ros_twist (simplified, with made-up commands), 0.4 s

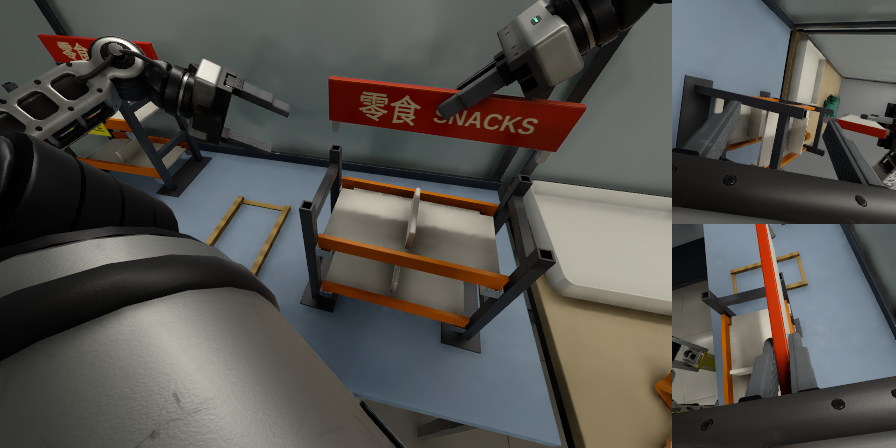R 450 198 367, -33 60 -72, 87 49 0, 11. L 317 428 292, 69 -54 -48, 23 -46 85, 84. Base. Head 45 49. Camera 95 55 533, 46 46 -75, 71 -71 0

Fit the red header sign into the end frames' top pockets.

right_twist: {linear: {x: 0.002, y: 0.001, z: -0.016}, angular: {x: 0.00, y: 0.00, z: 0.00}}
right_gripper: {position: 0.000}
left_twist: {linear: {x: 0.000, y: 0.000, z: 0.000}, angular: {x: 0.00, y: 0.00, z: 0.00}}
left_gripper: {position: 0.084}
cmd_vel: {linear: {x: 0.000, y: 0.000}, angular: {z: 0.000}}
head: {pan: 0.00, tilt: 0.00}
